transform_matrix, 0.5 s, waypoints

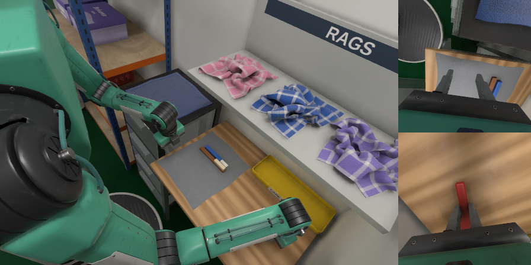R 557 -409 816, 1 0 -100, 8 100 0, 19. L 396 38 881, 17 3 -98, 97 19 17, 52. Base. Camera 188 -430 1575, 38 54 -76, 87 -48 9
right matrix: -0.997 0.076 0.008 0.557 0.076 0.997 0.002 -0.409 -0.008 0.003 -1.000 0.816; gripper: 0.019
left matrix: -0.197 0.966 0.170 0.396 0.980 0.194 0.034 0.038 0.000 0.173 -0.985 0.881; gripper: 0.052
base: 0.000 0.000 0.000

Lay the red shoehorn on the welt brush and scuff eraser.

right matrix: -1.000 0.008 0.008 0.559 0.008 1.000 0.003 -0.392 -0.008 0.003 -1.000 0.857; gripper: 0.012
left matrix: -0.197 0.966 0.170 0.396 0.980 0.194 0.033 0.038 -0.001 0.173 -0.985 0.881
